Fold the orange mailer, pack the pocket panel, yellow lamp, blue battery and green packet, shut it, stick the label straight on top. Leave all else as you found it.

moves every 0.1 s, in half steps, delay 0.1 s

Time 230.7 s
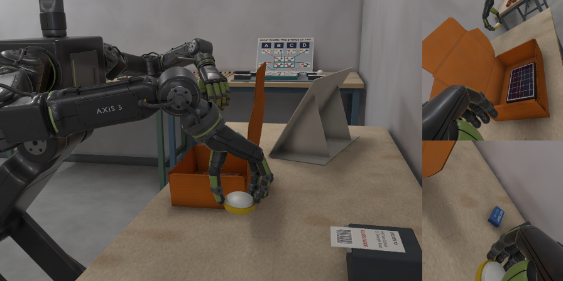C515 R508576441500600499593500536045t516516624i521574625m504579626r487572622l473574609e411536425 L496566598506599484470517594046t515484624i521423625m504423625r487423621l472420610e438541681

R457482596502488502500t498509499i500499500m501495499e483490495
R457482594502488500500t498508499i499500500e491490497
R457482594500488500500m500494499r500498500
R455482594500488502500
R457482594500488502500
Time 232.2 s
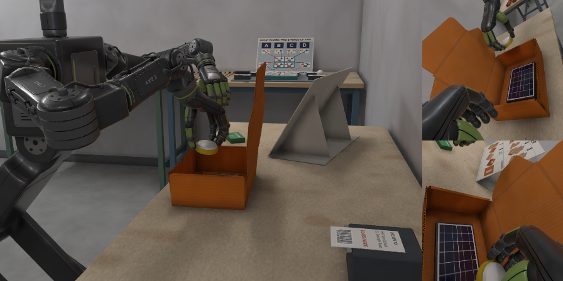C515 R493573522499600500575501566046t516516624i521574625m504579626r487572622l473574609e439539439 L496566598506599484469517594046t515484624i521423625m504423625r487423621l472420610e438541681

R522516598502486500500t499509499
R524516597502486500500t499510498i499498500m501493498r501497499
R521514592500488498500t499511498
R511508555500492498500
R503500516i500498500r500497499
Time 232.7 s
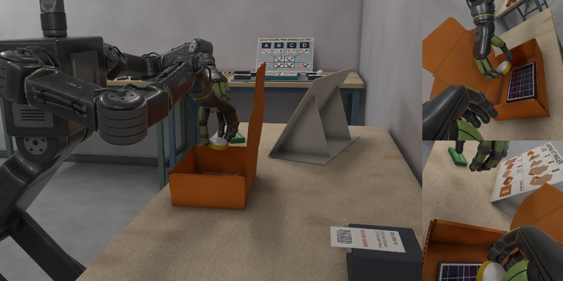C515 R499578549499600499566501575045t515515624i521573625m504578625r488572622l473574609e457543460 L496566598505599484469517594046t515484624i521423625m504423625r487423621l472420610e438541681

hold
hold
hold
hold
R498538498
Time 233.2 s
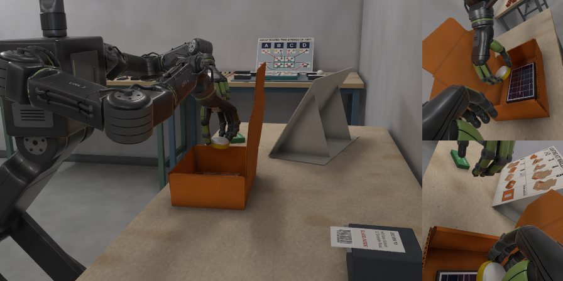C515 R500578551500600500565500576045t515515624i521573625m504578625r487572622l473574609e458543462 L496566598506599484470517594046t515484624i521423625m504423625r487423621l472420610e438541681

R497576496502502500500
R499592496
R499586496
R498564498e490528502
R498538498
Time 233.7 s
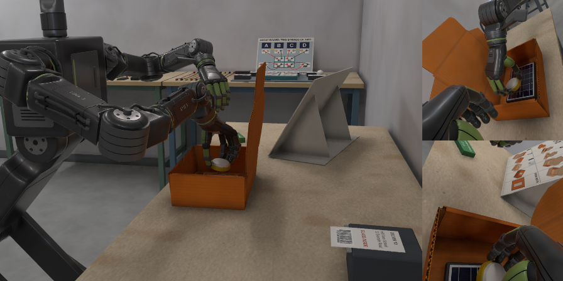C515 R500596551500600500566500576045t515515624i521572625m504578625r487572622l473574609e454553462 L496566598506599484469517594046t515484624i521423625m504423625r487423621l472420610e438541681

R498524498t500511499i500499500r500498499
R498522498
R497520496m500494499r500499500
Rm500495499r501501501
hold
